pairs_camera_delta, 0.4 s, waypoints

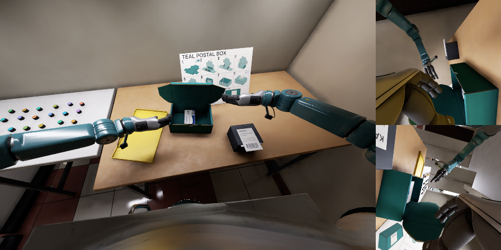R 197 -132 593, -49 -36 79, -87 18 -46, 52, tips 15 13 125, 21 80 126, 4 80 125. L -116 -32 564, 33 -36 87, -94 -2 35, 52, tips 15 -13 124, 21 -80 125, 4 -80 125. Base. Head -6 54. Camera 1417, 0 -59 -81

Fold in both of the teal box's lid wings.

R: position x=+0 y=+1 z=+0 rotation rx=-0.1 ry=+0.0 rz=-0.1 grip=+1 thumb thumb_x=+0 thumb_y=+0 thumb_z=+0 index index_x=+0 index_y=+0 index_z=+0 middle middle_x=+0 middle_y=+0 middle_z=+0 | L: position x=-47 y=-110 z=+35 rotation rx=+4.3 ry=+10.8 rz=+12.3 grip=+1 thumb thumb_x=+0 thumb_y=+0 thumb_z=+0 index index_x=+0 index_y=-1 index_z=+0 middle middle_x=+0 middle_y=+0 middle_z=+0 | base forward=+0 left=+0 turn_left=+0.0
